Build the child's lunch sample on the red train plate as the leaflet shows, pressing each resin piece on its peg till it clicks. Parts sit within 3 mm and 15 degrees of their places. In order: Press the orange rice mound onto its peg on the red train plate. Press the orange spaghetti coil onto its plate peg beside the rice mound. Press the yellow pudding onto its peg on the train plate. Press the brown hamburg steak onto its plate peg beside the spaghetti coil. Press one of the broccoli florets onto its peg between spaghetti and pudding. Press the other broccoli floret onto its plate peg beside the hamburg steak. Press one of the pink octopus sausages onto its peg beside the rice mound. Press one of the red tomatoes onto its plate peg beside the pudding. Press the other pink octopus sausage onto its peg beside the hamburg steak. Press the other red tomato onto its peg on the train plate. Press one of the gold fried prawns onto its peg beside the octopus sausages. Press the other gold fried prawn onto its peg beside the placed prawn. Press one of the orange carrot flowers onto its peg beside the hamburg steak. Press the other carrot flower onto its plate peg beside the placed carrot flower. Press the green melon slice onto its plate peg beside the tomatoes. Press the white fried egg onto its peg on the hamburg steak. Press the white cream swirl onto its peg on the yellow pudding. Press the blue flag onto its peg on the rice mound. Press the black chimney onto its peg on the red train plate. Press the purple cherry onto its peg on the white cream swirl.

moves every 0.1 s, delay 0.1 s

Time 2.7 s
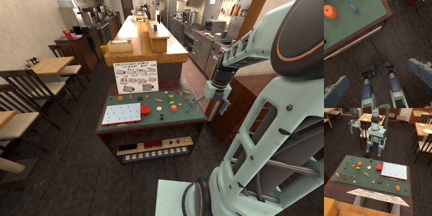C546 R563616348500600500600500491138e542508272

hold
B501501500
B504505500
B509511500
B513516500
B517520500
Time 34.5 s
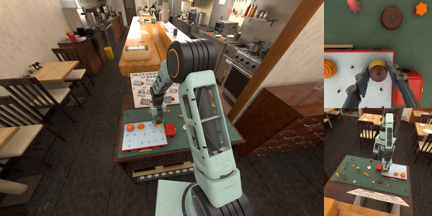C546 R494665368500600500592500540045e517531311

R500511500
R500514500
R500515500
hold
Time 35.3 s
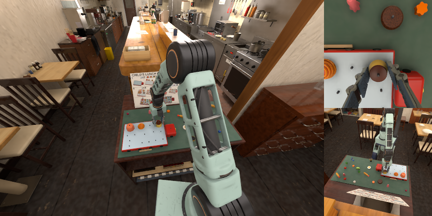C546 R494665368500600500592500540045e517532312

hold
hold
R500499501500500500510
hold
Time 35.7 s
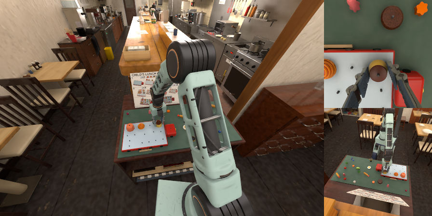C546 R494665367500600500592500540045e517531311

R500499500
hold
R500496499
R500489500
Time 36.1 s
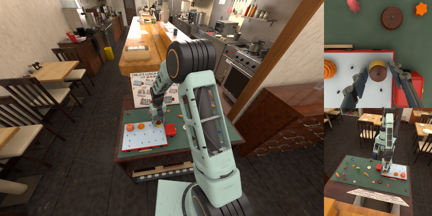C546 R494665368500600500592500540055e517531311

R500480501
R500472501500501500500
R501470509500503500518
R503476523500505500500
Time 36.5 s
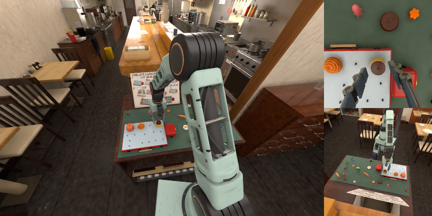C546 R494655368500600501592500539055e519527308

R505486537499507500500
R505495547499508500500
R505503548500509500500
R505513543501508500500
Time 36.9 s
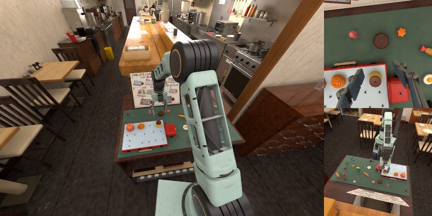C546 R496650385500600500596500528073e519532313

R504522533501507500500
R503530522501507500500
R501530513501506500500
R500522506501504500500
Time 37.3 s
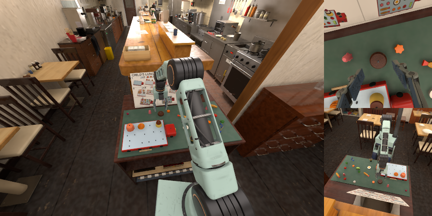C546 R498660398500600499598500517073e518545324

R500512501
R500505499
hold
hold
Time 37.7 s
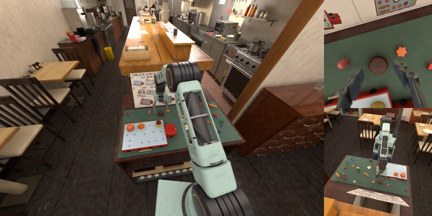C546 R498665399500600500599500515073e517549326

R500507501
R500515502
R501517501
R501513500
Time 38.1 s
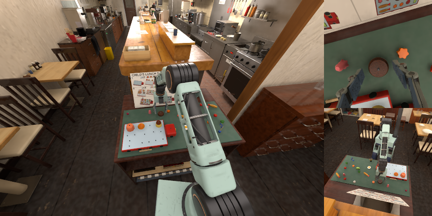C546 R498669399500600500599500515073e517551327

R500508500
R500504500
R500502500
hold
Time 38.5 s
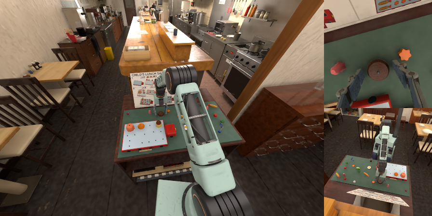C546 R498672399500600500599500515073e517553328

R500500500500500500460
R500500500500500500460
R500500500500500500460
R500500500500500500460
R500500500500500500460
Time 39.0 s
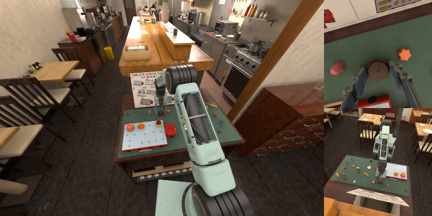C546 R498672399500600500599500515052e517553328

R500500500500500500490
R500499500500500500490
R499492499500500500490
R498483497
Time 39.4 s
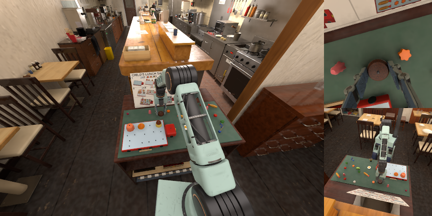C546 R498672399500600500599500515051e517553328

R495473491
R492466484
R486468474
R482475465
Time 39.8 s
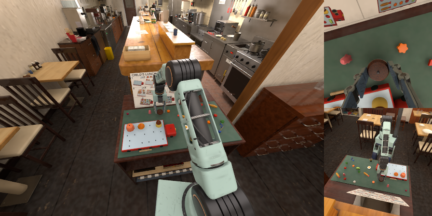C546 R496661395500600501599500515051e517545323

R477484458
R475491454
R475496452
R475499453
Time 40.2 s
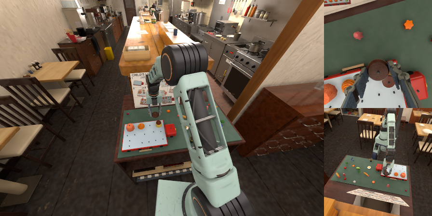C546 R486653378500600501599500515051e513532311

R474503453
R475506453
R478511458
R481515465
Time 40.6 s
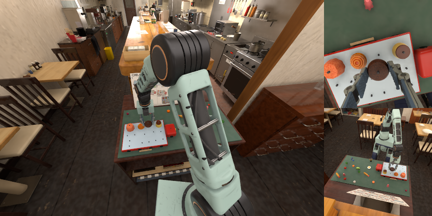C546 R475654357500600501599500515051e509525300

R488517479
R495514491
R499508498
hold
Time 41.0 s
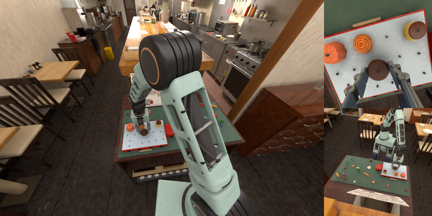C546 R470661347500600500599500515051e504526299

hold
R501503502
R501506503
R501508502
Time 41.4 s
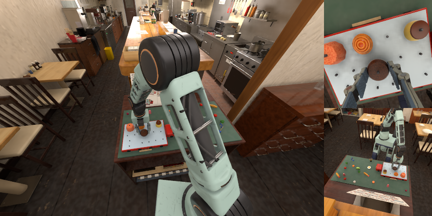C546 R470662347500600500599500515051e504527299

R500508500
R500508500
R500509500
R500509501
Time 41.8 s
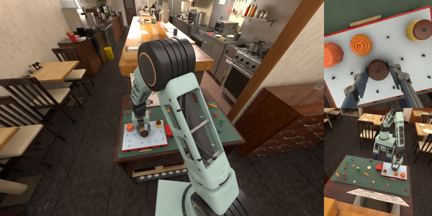C546 R470666347500600500599500515051e503529301

R500513501
R500515501
hold
R500510501
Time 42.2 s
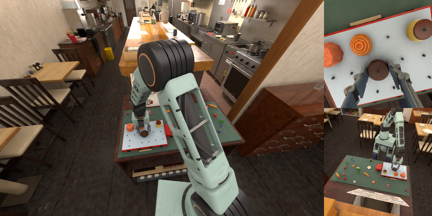C546 R469666348500600500599500515051e502529303

R500505501
R500501501
R500498501
hold
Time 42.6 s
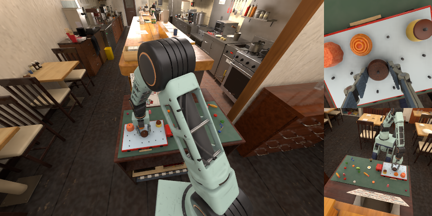C546 R470666347500600500599500515051e503528301

R500497501
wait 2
R500497501500500500510
R500497501500500500509
hold
